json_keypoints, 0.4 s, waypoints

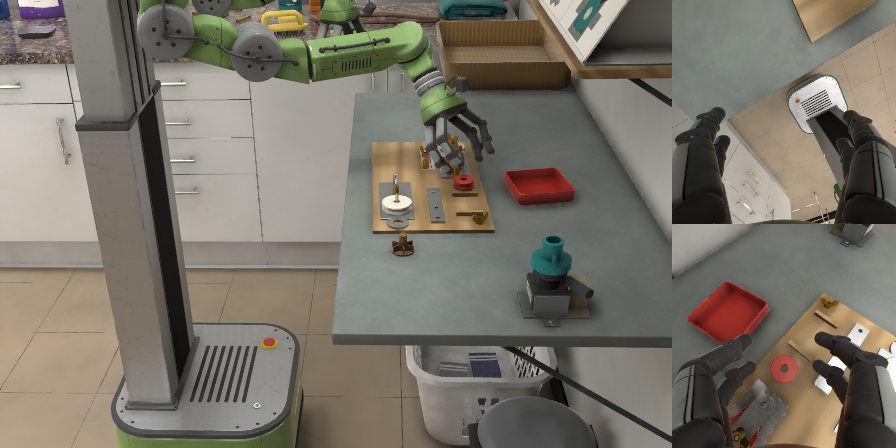R 623 -205 75, 45 -49 -74, -73 -68 0, 69, tips 18 -43 146, 18 42 147, -18 43 146, -18 -43 146. L 362 145 167, 0 -2 -100, -52 -85 2, 126, tips 18 74 147, 18 -74 147, -18 -74 147, -18 74 147. Base. Camera 458 -1664 726, -6 88 -48, 100 5 -3
{"right": {"points": [568.9, -145.3, 164.2, 656.0, -174.3, 75.0, 590.4, -234.9, 75.3], "thumb": [18.4, -42.8, 146.4], "index": [18.4, 42.4, 146.7], "middle": [-18.4, 42.6, 146.5], "ring": [-18.4, -42.7, 146.3]}, "left": {"points": [361.5, 147.8, 286.7, 323.8, 83.0, 167.9, 400.2, 207.5, 165.5], "thumb": [18.4, 74.0, 146.6], "index": [18.4, -74.1, 146.5], "middle": [-18.4, -74.1, 146.5], "ring": [-18.4, 74.1, 146.5]}, "base": [0.0, 0.0, 0.000]}

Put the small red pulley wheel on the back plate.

{"right": {"points": [567.8, -145.3, 156.7, 653.5, -175.6, 67.5, 590.8, -233.5, 67.7], "thumb": [18.4, -39.8, 146.4], "index": [18.4, 39.5, 146.7], "middle": [-18.4, 39.6, 146.5], "ring": [-18.4, -39.7, 146.3]}, "left": {"points": [361.2, 147.7, 286.8, 323.6, 82.9, 167.9, 400.0, 207.4, 165.7]}}
